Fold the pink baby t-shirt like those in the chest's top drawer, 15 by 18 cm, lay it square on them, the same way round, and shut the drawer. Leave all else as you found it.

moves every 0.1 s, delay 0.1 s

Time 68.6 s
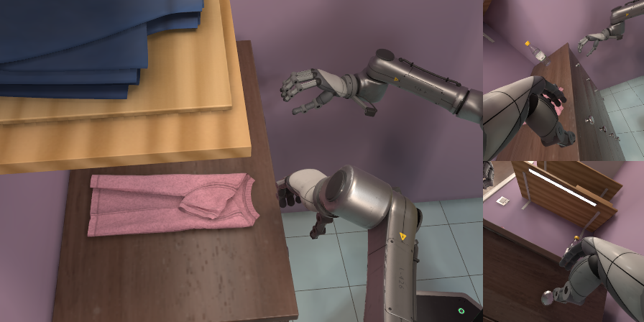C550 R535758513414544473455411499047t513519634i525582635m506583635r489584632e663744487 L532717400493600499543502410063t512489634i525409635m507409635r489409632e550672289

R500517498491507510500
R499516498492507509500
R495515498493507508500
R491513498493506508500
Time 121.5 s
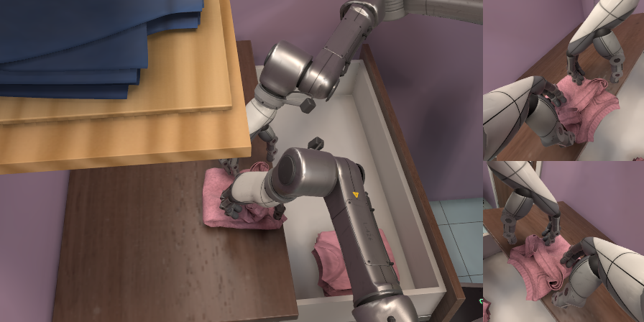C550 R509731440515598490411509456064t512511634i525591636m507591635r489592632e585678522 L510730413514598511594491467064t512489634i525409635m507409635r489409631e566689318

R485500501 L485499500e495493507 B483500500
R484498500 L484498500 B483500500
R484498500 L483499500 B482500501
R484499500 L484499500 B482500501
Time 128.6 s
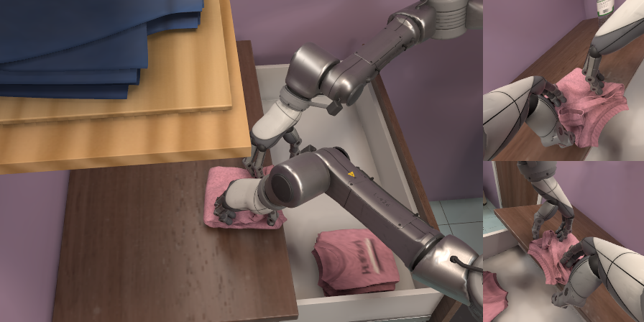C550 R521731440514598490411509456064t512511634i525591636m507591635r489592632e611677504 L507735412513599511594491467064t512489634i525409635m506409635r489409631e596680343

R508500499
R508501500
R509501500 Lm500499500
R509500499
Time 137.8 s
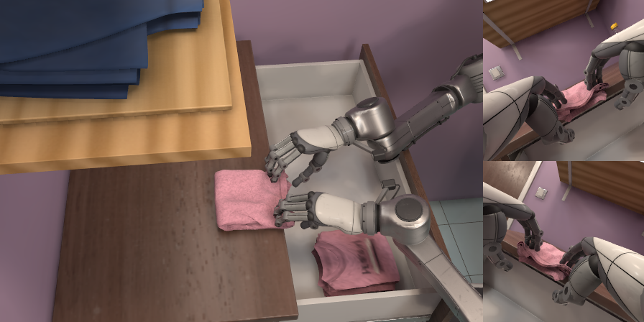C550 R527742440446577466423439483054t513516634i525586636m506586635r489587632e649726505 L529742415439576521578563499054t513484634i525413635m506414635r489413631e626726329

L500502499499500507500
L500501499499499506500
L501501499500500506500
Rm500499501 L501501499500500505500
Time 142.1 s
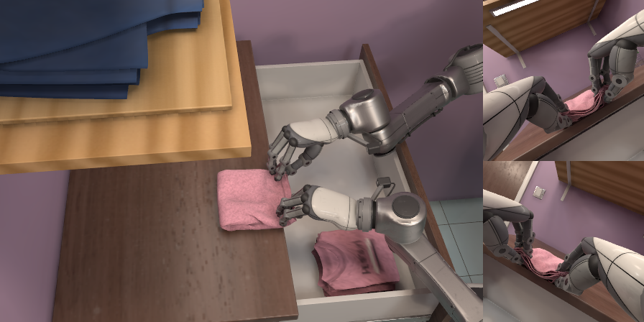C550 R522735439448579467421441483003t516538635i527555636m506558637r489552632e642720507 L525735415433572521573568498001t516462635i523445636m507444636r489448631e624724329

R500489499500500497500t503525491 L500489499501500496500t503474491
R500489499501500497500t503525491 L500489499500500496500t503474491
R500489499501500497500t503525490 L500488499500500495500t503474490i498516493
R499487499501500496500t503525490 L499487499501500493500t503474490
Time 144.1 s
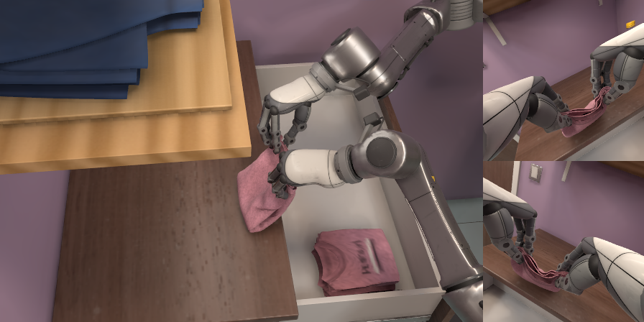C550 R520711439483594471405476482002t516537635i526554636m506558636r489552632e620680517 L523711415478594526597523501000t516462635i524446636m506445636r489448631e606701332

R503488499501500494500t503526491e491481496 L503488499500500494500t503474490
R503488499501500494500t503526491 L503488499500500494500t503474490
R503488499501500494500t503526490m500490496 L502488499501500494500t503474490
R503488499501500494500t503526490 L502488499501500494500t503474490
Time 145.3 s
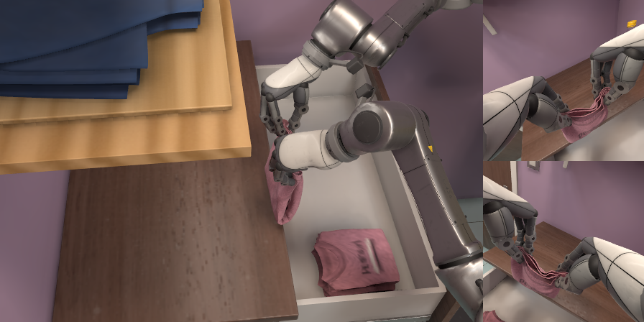C550 R522702439501596473402496481002t516537635i526554636m506557637r489552632e615666515 L525701415496596527600503501000t516462635i524446636m506445636r489448631e600691336

Rt503526490 Lt503474490
Rt503526490 Lt503474490
Rt503526490 Lt503474490
Rt503526490 Lt503474490
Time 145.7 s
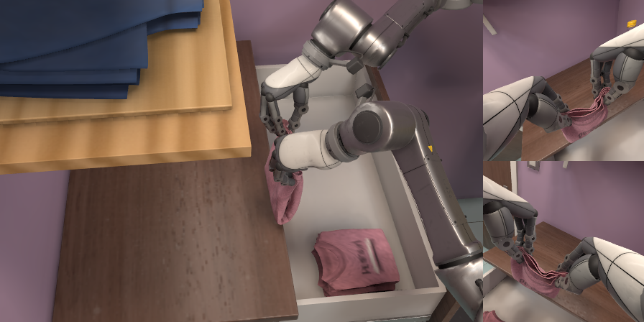C550 R522702439501596473402496481002t516537635i526554636m506557637r489552632e615666515 L525701415496596527600503501000t516462635i524446636m506445636r489448631e600691336

R503498498t503526490 L503499498t503474490
R505498498500500499500t503526490 L505499498t503474490
R506498498t503526490 L506498498t503474490
R506498498t503526490 L507498498t503474490
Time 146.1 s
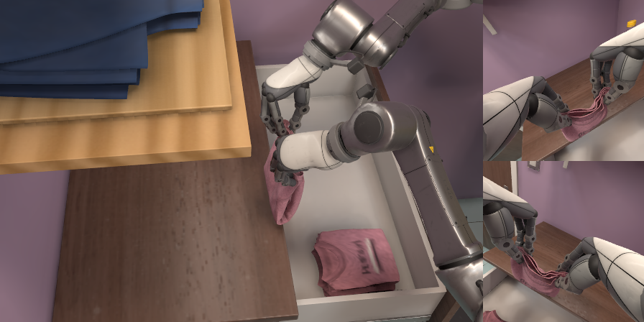C550 R523702439502596473402497481002t516537635i526554636m506557637r489552632e615666515 L525701414496596527600503501000t516462635i524446636m506445636r489448631e601692335

R506499499t503526490 L506498498t503474490
R506499499t503526490 L506499498500500499500t503474490
R506498498500500499500t503526490 L506499498t503474490
R506498498t503526490 L506499498t503474490
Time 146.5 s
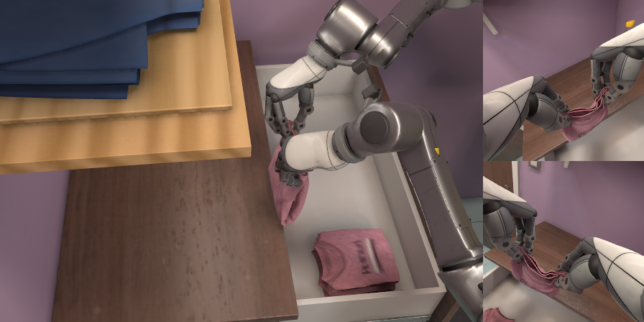C550 R525702438502596473402497481002t516537635i526554636m506557636r489552632e616666516 L527701414497596527600503501000t516462635i524446636m506445636r489448631e601693335

R509500497500499499500t503526490 L509500497t503474490
R513502497t503526490 L513501496500499499500t503474490e502502494
R515502496500500499500t503526490 L515502496t503474490
R515502495t503526490 L515502495500500499500t503474490
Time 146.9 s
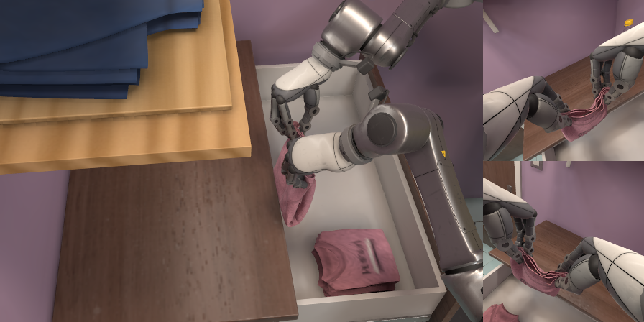C550 R528702438504596473402498481002t516537635i526554636m506557636r489552632e617666517 L531701413497596527600502502000t516462635i524446636m506445636r489448631e602694333

R515503495500500499500t503526490 L515503496t503474490
R514503496500500499500t503526490 L514503496500500498500t503474490
R514502496t503526490 L514503496500500498500t503474490
R515503496500500498500t503526490 L515503496t503474490
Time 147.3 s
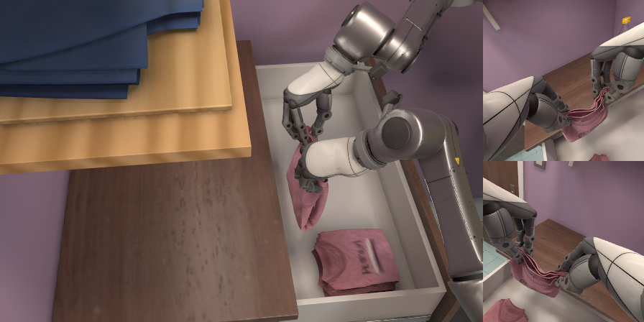C550 R534704436504596473402499481002t516537635i526554636m506557636r489552632e619668519 L537703412499596527600501502000t516462635i524446636m506445636r489448631e603697330

R520507494t503526490 L520507494500500499500t503474490
R526512492t503526490 L525512492t503474490
R528514492501499499500t503526490e507509506 L528514492500500498500t503474490
R529515492501499498500t503526490e506507505 L529515492t503474490
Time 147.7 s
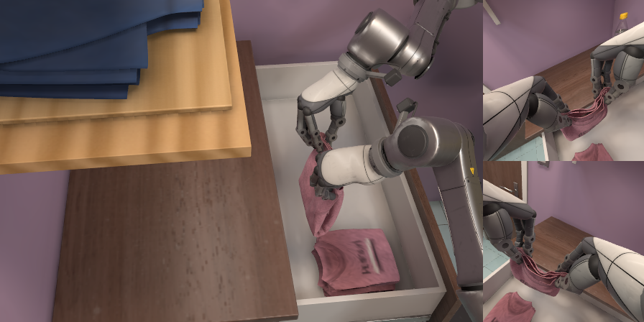C550 R542707434506596473402500481002t516537635i526554636m506557636r489552632e621670521 L544706410499596528600500502000t516462635i524446636m506445636r489448631e607702327

R528514492500500498500t503526490 L528515493500501498500t503474490
R528515492t503526490 L528515493t503474490
R528515492500500498500t503526490 L528514493500500498500t503474490
R528515493t503526490 L527514492t503474490e513513489
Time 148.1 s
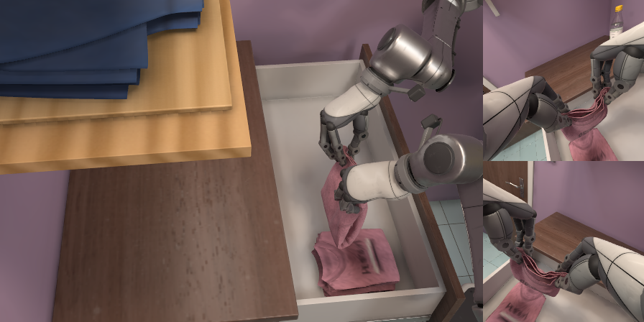C550 R554713431507596473402502481002t516537635i526554636m506557636r489552632e624674524 L556713407501596528600498502000t516462635i524446636m506445636r489448631e613709323

R524513494t503526490 L524514494t503474490e512511490
R521513496t503526490 L521513496500500499500t503474490e511511493
R519512497500500499500t503526490 L519512497t503474490
R519512497t503526490 L519512497500500498500t503474490
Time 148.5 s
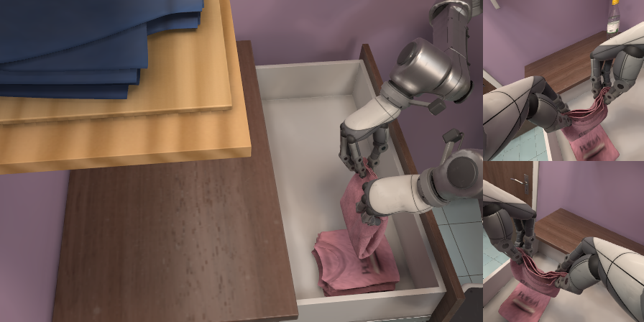C550 R564719429509596473402503481002t516537635i526554636m506557636r489552632e628679526 L566719404502596528600497502000t516462635i524446636m506445636r489448631e618715319

R519512497500500498500t503526490 L519511497t503474490
R519512496t503526490 L519511497t503474490
R519511497t503526490 L519512498t503474490
R519511497t503526490 L518512498500500499500t503474490
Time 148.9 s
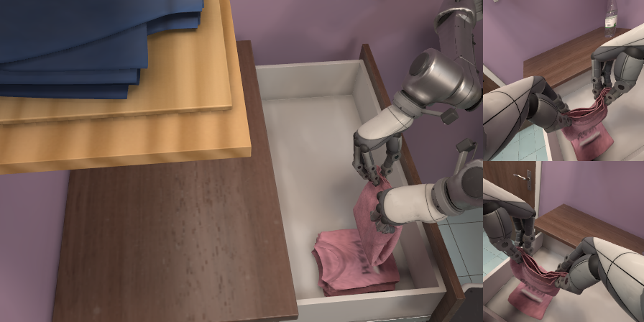C550 R571725428510596473402505481002t516537635i526554636m506557636r489552632e631684527 L574724403504596528600496502000t516462635i524446636m506445636r489448631e623719317

R514509498t503527490 L515509498t503474490
R510507498t503527490 L510507498t503474490
R507506499t503526490 L507506499t503474490
R507506499t503527490 L506506499t503474490
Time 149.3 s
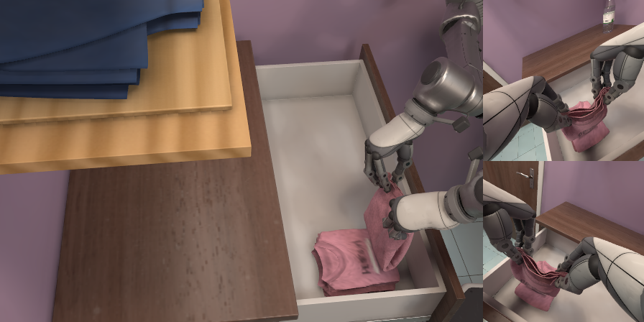C550 R577729427510596473402505481002t516537635i526554636m506557636r489552632e633688527 L580728403504596528600495502000t516462635i524446636m506445636r489448631e627723316

R507506499t503527490e501501500 L507506499t503474490
R507506499t503527490 L507505499t503474490
R507505499t503527490 L507505499t503474490
R507505499t503527490 L507506499t503474490
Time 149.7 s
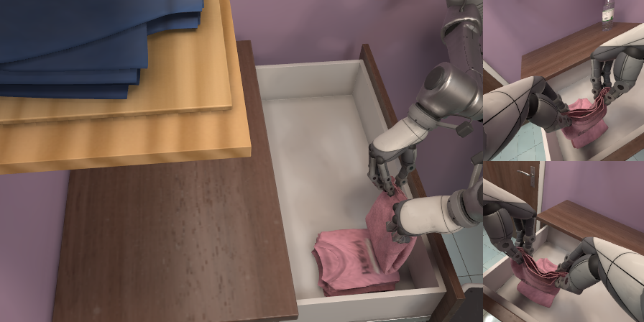C550 R580732427510596473402505481002t516537635i526554636m506557636r489552632e635689528 L582731403504596528600495502000t516462635i524446636m506445636r489448631e630725315

R505503499t503527490 L505504499t503474490
Rt503527490 Lt503474490
Rt503527490 Lt503474490
Rt503527490 Lt503474490
Rt503527490 Lt503474490
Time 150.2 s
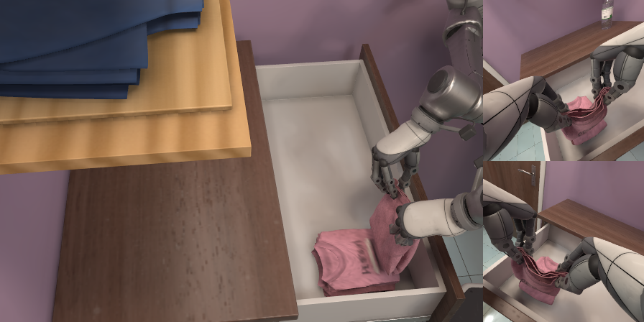C550 R581734427511596473402505481002t516537635i526554636m506557636r489552632e636690528 L584733403505596528600495502000t516462635i524446636m506445636r489448631e631726314

Rt503527490 Lt503474490
Rt503527490 Lt503474490
Rt503527490 Lt503474490
Rt503527490 Lt503474490
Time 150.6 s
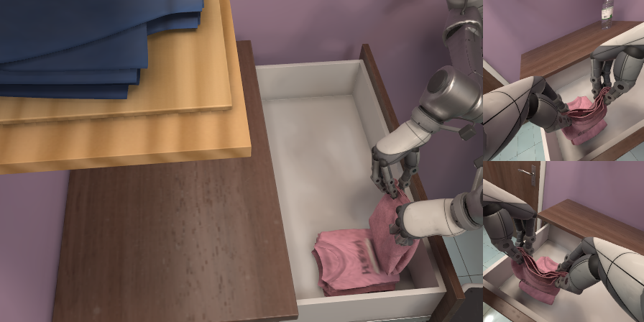C550 R581733427511596473402505481002t516537635i526554636m506557636r489552632e636690528 L584733403505596528600495502000t516462635i524446636m506445636r489448631e631726314

Rt503527490 Lt503474490
Rt503527490 Lt503474490
Rt503527490 Lt503474490
Rt503527490 Lt503474490
R501500500t503527490 Lt503474490
R502502500501500499500t503527490 L502501499500501499500t503474490
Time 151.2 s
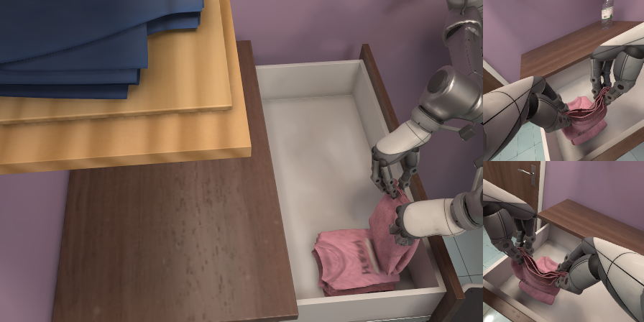C550 R581733427511596473402505481002t516537635i526554636m506557636r489552632e636690528 L584733403505596528600495502000t516462635i524446636m506445636r489448631e631726314

R503503500501500497500t503527490 L503503500500501497500t503474490
R504504500501500497500t503527490 L504504500501500496500t503474490
R504505500501500497500t503527490 L504504500501500496500t503474490
R504505500501500496500t503527490 L504504500500500497500t503474490e499499499
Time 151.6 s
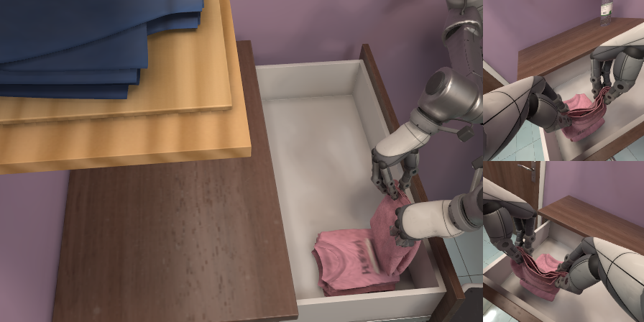C550 R582735427514596474402509481002t516537635i526554636m506557636r489552632e635690528 L585734403509595529600490501000t516462635i524446636m506445636r489448631e632726315

R503504500500500496500t503527490 L504504500500500497500t503474490
R503504500500500497500t503527490 L504504500500500497500t503474490
R504504500501500497500t503527490 L503504500500500497500t503474490
R503505500501500497500t503527490 L502505500500500497500t503474490
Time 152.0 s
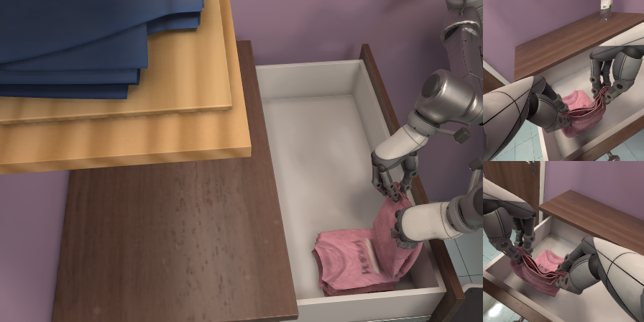C550 R583738427519595475403514481002t516537635i526554636m506557636r489552632e635690527 L586736403513595529599486501000t516462635i524446636m506445636r489448631e632726314

R501505499t503527490 L501505499t503474490
R500504499500500499500t503527490 L500504499501500499500t503474490
R500504499500500499500t503527490 L500504499501500499500t503474490
R500504499500500499500t503527490 L500504499500500499500t503474490
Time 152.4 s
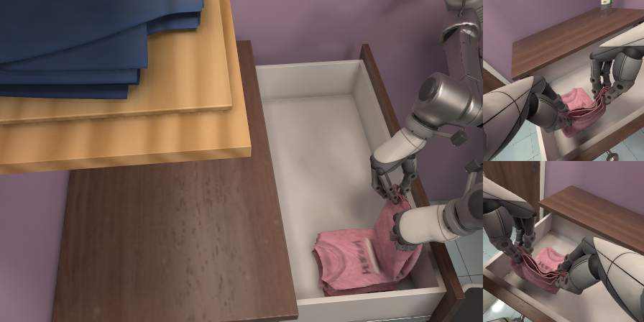C550 R584740427521594475403517481002t516537635i526554636m506557636r489552632e635691527 L586739403516594529599483501000t516462635i524446636m506445636r489448631e633727314

R500504499500500499500t503527490 L500504500500500499500t503474490
R500504500500500499500t503527490 L500504500500500499500t503474490
R500504500501500499500t503527490 L500504499500500499500t503474490
R497503499501500498500t503527490 L497503499500500498500t503474490
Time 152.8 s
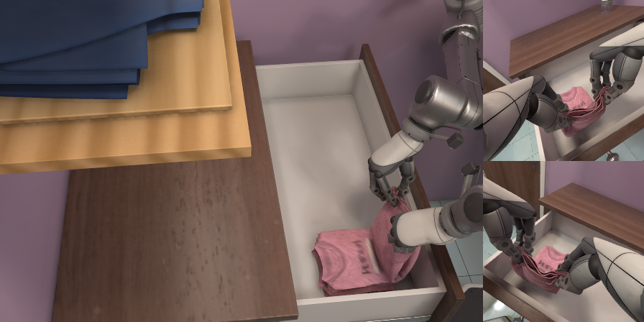C550 R583742427523594475404518481002t516537635i526554636m506557636r489552632e634691526 L586741403517594529598482501000t516462635i524446636m506445636r489448631e633727314

R493502498500500498500t503527490 L493503498501500498500t503474490
R490502498500500498500t503527490 L490502498501500498500t503474490
R490501498500500498500t503527490 L490502498500500498500t503474490
R490501498500500498500t503527490 L490501499500500498500t503474490
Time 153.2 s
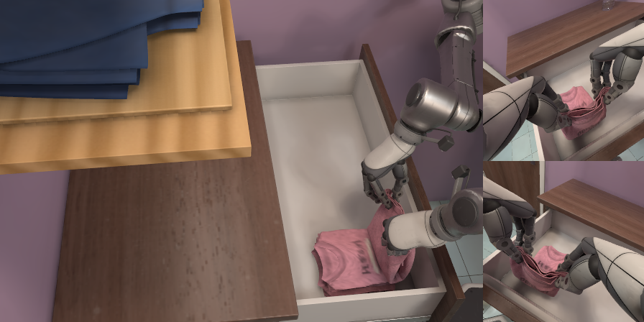C550 R580743427526593476404522481002t516537635i526554636m506557636r489552632e633691525 L583742403520593530598478501000t516462635i524446636m506445636r489448631e633727314

R491501499500500498500t503527490 L490501498500500498500t503474490
R491502499501500498500t503527490 L490502498500500498500t503474490
R491502498501500498500t503527490 L490502498501500498500t503474490
R490503498500500498500t503527490 L490503499501500498500t503474490
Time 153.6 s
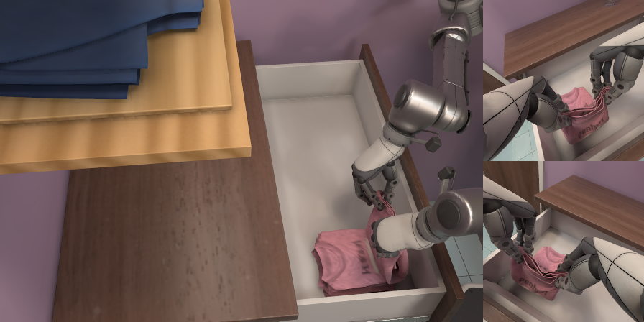C550 R576745427529593476405525481002t516537635i526554636m506557636r489552632e630690522 L578743402524593530597475501000t516462635i524446636m506445636r489448631e631725315

R490505498500500498500t503527490 L490505498500500498500t503474490
R490506499501500498500t503527490 L490506498500500498500t503474490
R490506499501500498500t503527490 L490506498500499498500t503474490
R490505499500500498500t503527490 L490506499501499498500t503474490
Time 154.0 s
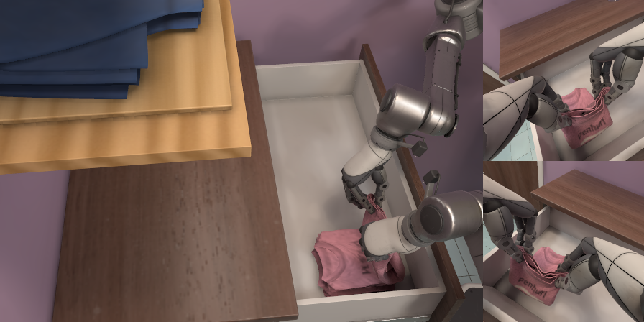C550 R571747426532592477406528481002t516537635i526554636m506557636r489552632e627690519 L573746402527591530596472501000t516462635i524446636m506445636r489448631e629724315

R491506498500500498500t503527490 L490507499501500498500t503474490
R490506498500500498500t503527490 L490506498500500498500t503474490
R490506498500501498500t503527490 L490506498500500498500t503474490
R491506499501501498500t503527490e492498491 L491507498500500498500t503474490
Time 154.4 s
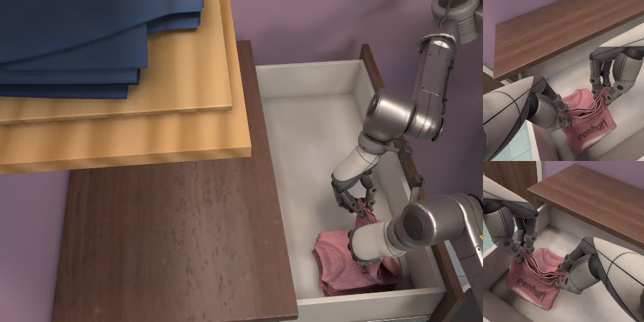C550 R567750426536590477407532481002t516537635i526554636m506557636r489552632e624690516 L569749401530590531595468501000t516462635i524446636m506445636r489448631e628724317

R493507499501500498500t503527490e492498491 L493508498500500498500t503474490
R494507499500500498500t503527490 L494508499501500498500t503474490
R495508499500500498500t503527490 L493508499501500498500t503474490e496496501
R494508499500500498500t503527490 L493508499500500498500t503474490
